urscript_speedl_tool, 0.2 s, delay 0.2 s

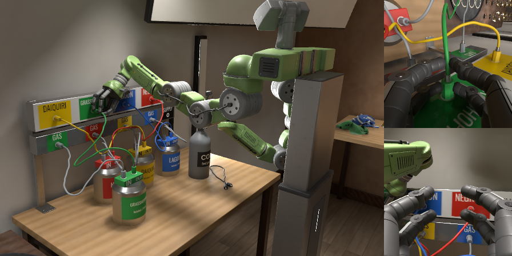R -38 325 1600, -82 -34 46, 51 -5 86, 33, tips 18 -25 147, 18 25 147, -18 25 146, -18 -25 147. L -383 378 1485, -46 71 -54, -45 -71 -54, 2, tips 18 8 147, 18 -11 147, -18 -14 146, -18 14 145. Base. Camera 767, 1 28 96, 100 -4 0

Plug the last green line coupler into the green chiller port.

speedl(in_tool([0.002, 0.000, -0.002, 0.00, 0.00, 0.00]), a=5) # right
rq_move(188) # right
set_thumb([0.000, 0.000, 0.000]) # right
set_index([0.000, 0.000, 0.000]) # right
set_middle([0.000, 0.000, 0.000]) # right
set_ring([0.000, 0.000, 0.000]) # right
speedl(in_tool([0.001, 0.001, -0.001, 0.00, 0.00, 0.00]), a=5) # left
rq_move(216) # left
set_thumb([0.000, 0.104, 0.029]) # left
set_index([0.000, -0.123, 0.038]) # left
set_middle([0.000, -0.084, 0.030]) # left
set_ring([0.000, 0.089, 0.031]) # left
set_base([0.000, 0.000, 0.00])
